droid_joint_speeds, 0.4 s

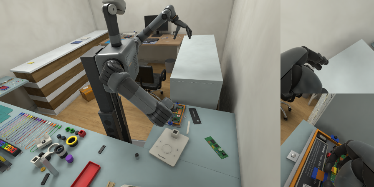R joints 56 33 -111 101 2 -28 68, 357 77 40, 1 0 -100, 38 92 0, 4, tips 15 32 108, 25 60 110, 6 45 64, -14 42 56. L joints -17 76 51 126 85 -91 21, 428 456 525, 0 0 -100, -100 0 0, 96, tips 17 13 122, 29 -106 123, 6 -107 125, -18 -107 121. Torso joints 791. Base. Camera 386 -788 877, -24 78 -58, 97 20 -12

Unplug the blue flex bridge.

[-0.06, -0.05, -0.01, -0.07, -0.08, 0.00, 0.05, 1.00, 0.000, 0.000, 0.000, 0.000, 0.000, 0.000, 0.000, 0.000, 0.000, 0.000, 0.002, -0.001, 0.00, 0.00, 0.00, 0.00, 0.00, 0.00, 0.00, 0.00, 0.000, 0.000, 0.000, 0.000, 0.000, 0.000, 0.000, 0.000, 0.000, 0.000, 0.000, 0.000, 0.000, 0.000, 0.000, 0.000]
